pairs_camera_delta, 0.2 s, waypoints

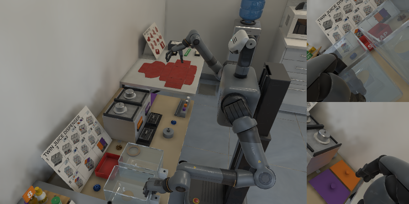R 157 -306 1670, -10 80 59, -99 -11 -1, 94, tips 17 -9 123, 28 100 125, 6 103 125, -13 40 66. L -10 451 1138, -21 75 63, 94 34 -10, 0, tips 16 -39 122, 24 -52 124, 6 -52 124, -13 -52 121. Base. Camera 1115, 1 -81 -59

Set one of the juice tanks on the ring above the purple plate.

R: position x=+0 y=+0 z=+0 rotation rx=+0.0 ry=-0.2 rz=-0.4 thumb thumb_x=+0 thumb_y=+1 thumb_z=+0 index index_x=+0 index_y=+2 index_z=-1 middle middle_x=+0 middle_y=+0 middle_z=+0 ring ring_x=+0 ring_y=+0 ring_z=+0 | L: position x=+1 y=-10 z=-8 rotation rx=-0.4 ry=+0.7 rz=-0.1 thumb thumb_x=+6 thumb_y=-37 thumb_z=-22 index index_x=-2 index_y=+24 index_z=-13 middle middle_x=+0 middle_y=+11 middle_z=-5 ring ring_x=+1 ring_y=+8 ring_z=-4 | base forward=+0 left=+0 turn_left=+0.0
